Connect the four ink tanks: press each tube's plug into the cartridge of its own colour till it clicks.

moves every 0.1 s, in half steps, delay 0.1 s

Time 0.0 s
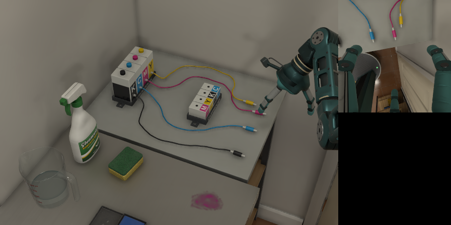C544 R579740509499596527590489542148t500416653i573542653m427542653e591701438

hold
R472492498501496503500t500506500i495497500m505497500
R429482494502492505500t500512500i490494500m510494500
R399476488503488508500t500511500i490494500m510494500
R390474484503488508500t500509500i491495500m509495500
R392472480503488508500t500506500i491495500m509495500
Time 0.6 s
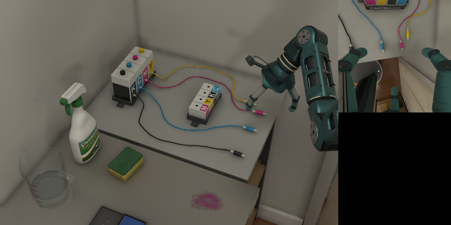C544 R563737508493596528587492548128t500428653i562536653m438536653e587701437

R395472477502488510500t500505500i491495500m509495500
R398472472501486512500t500505500i491495500m509495500
R400472464499486511500t500507500i491495500m509495500
R400472458499486511500t500508500i490494500m510494500
R403474452499486511500t500508500i490494500m510494500
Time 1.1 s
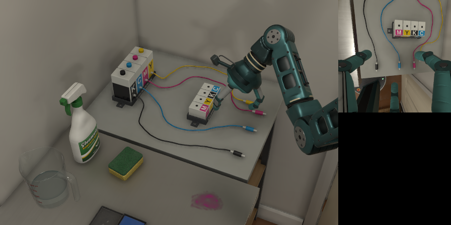C544 R535729500482594528582499558100t500438653i549528653m451528653e578701436

R406474447499486511500t500508500i490494500m510494500
R410472442497486510500t500508500i490494500m510494500
R415472438496486509500t500508500i489494500m511494500
R417472433495486511500t500509500i489494500m511494500
R420472427495484511500t500512500i489493500m511494500
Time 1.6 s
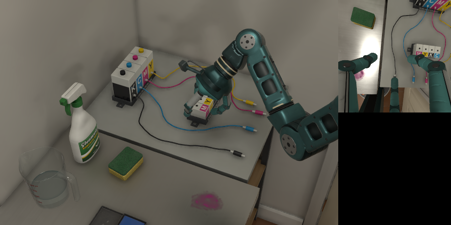C544 R511722485471593523574506567068t500451653i533519653m467519653e569701433

R424472423495484511500t500512500i489494500m511494500
R430472421493484510500t500513499i495497499m505497499
R434472416493484510500t500513499i495497499m505497499
R439472415493484510500t500507499i498499499m502499499
R444474410491484509500t500509497i484491494m516491494
